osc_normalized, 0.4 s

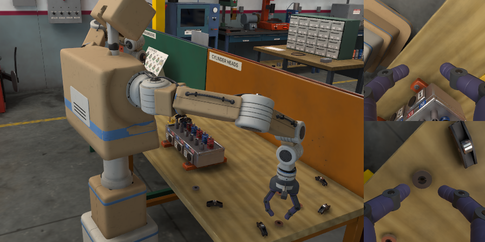R 364 -523 44, 0 1 -100, -60 80 1, 33, tips 0 -25 146, 0 24 147. L 285 351 202, 0 0 -100, 81 59 0, 37, tips 0 27 146, 0 -26 146. Base. Camera -455 -1112 750, 53 77 -37, 83 -56 3

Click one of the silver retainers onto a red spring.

[-0.006, -0.019, -0.009, 0.000, 0.000, 0.000, 0.47, 0.000, 0.000, 0.000, 0.000, 0.000, 0.000, 0.001, 0.001, -0.001, 0.004, 0.000, 0.000, 0.41, 0.000, 0.000, 0.000, 0.000, 0.000, 0.000, 0.000, 0.000, 0.000]
